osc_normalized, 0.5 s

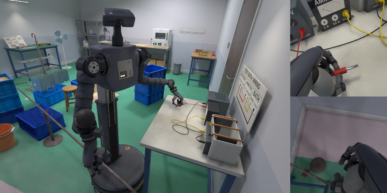R 432 -403 159, 31 55 -78, 7 -83 -56, 11, tips 17 29 106, 17 65 108, 7 43 74, -10 41 66, -21 39 60. L 294 453 34, 8 -35 -93, -95 -31 3, 2, tips 18 -34 105, 19 -59 107, 7 -44 71, -10 -40 64, -21 -39 58. Base. Camera 818 -643 699, -57 69 -44, 76 65 4

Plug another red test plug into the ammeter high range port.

[0.004, -0.002, 0.001, 0.000, 0.000, 0.000, 0.77, 0.000, 0.000, 0.000, 0.000, 0.000, 0.000, 0.000, 0.000, 0.000, 0.000, 0.000, 0.000, 0.000, 0.000, 0.000, 0.237, -0.020, 0.180, -0.108, 0.120, 0.522, 1.00, 0.002, -0.022, -0.001, 0.005, 0.021, -0.005, 0.001, -0.001, -0.033, 0.001, 0.001, -0.027, 0.002, -0.003, -0.024, 0.000, 0.000, 0.000]
